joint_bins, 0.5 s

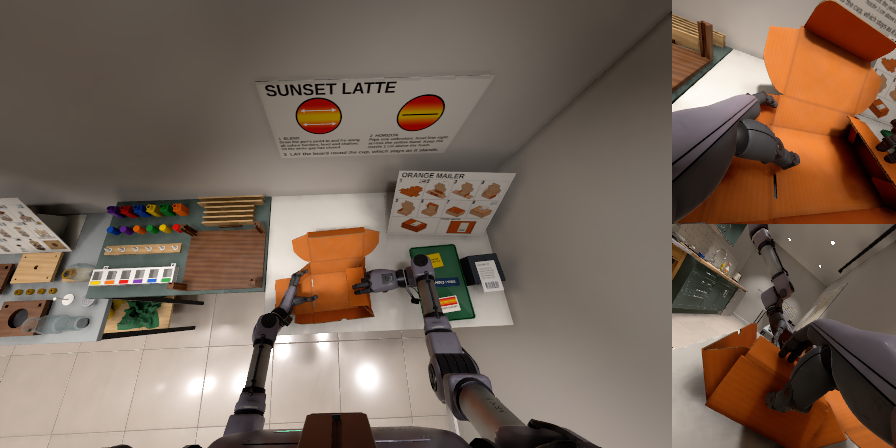R joints 2 7 67 76 -91 -113, 300 -106 75, -6 56 -83, -9 82 56, 55, tips 15 12 124, 24 81 125, 5 83 125, -11 40 65, -27 38 58. L joints -24 -3 87 68 -31 -16, 293 87 52, 14 -81 -58, -96 -25 13, 86, tips 19 -31 127, 29 -131 105, 5 -135 104, -19 -133 102, -45 -125 81. Torso joints 738. Base. Camera 216 -1 976, 36 -1 -93, -2 -100 0

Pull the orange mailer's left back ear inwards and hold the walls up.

128 128 127 128 128 128 149 128 126 128 128 130 128 128 128 128 128 128 128 128 128 129 115 125 184 36 85 203 255 127 150 126 128 126 127 128 129 128 128 128 128 128 128 128 128 128 128 128
